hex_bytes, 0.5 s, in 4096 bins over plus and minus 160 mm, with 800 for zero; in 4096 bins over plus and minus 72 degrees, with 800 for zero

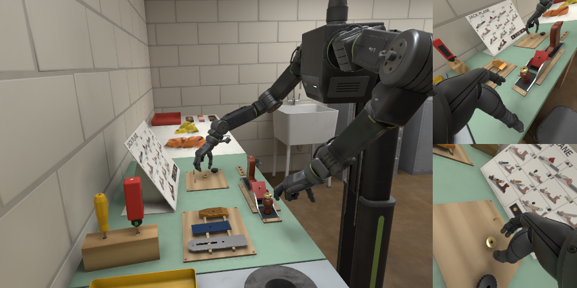R -70 455 1235, 0 100 0, -85 0 -53, 38, tips 12 14 104, 19 65 106, 5 64 105, -9 33 55, -18 32 50. L 221 390 779, 12 93 36, 95 0 -31, 81, tips 12 11 103, 20 -88 105, 5 -89 105, -8 -34 55, -18 -32 50. Base. Camera 1357, -1 27 96, 100 3 0

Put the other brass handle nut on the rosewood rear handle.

85280493B810801800860800800800800800800800800800800800800800800800800800800800800800000800800800800800800800800800800800800800800800800800800
